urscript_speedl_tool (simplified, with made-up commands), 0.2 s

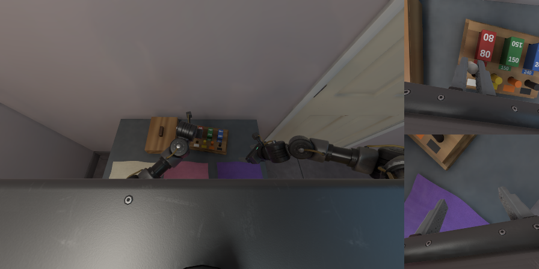R 239 731 262, -30 90 30, 71 0 71, 88. L -46 723 376, 8 90 42, 98 0 -18, 15. Base. Head 0 63. Camera 1620, 0 89 45, 100 0 0

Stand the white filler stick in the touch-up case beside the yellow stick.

right: speedl(in_tool([0.000, 0.000, 0.000, 0.00, 0.00, 0.00]), a=5)
right: rq_move(51)
left: speedl(in_tool([-0.085, 0.063, 0.015, -0.01, -0.04, 0.07]), a=5)
left: rq_move(233)
set_base([0.000, 0.000, 0.00])
set_head([0.00, 0.00])
